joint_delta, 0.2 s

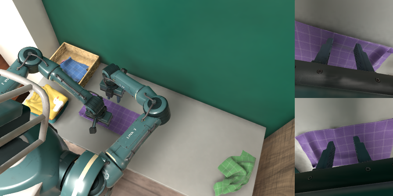R joints 94 20 -110 88 -82 73 64, 468 -67 858, -6 -1 -100, 2 -100 0, 40. L joints 89 1 -109 101 81 -73 103, 341 -68 834, 7 0 -100, 0 100 0, 46. Torso joints 371. Base. Camera -15 -396 1911, 46 15 -88, 39 -92 5

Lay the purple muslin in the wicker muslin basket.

R499500500500500499501500 L499501500502499501502500
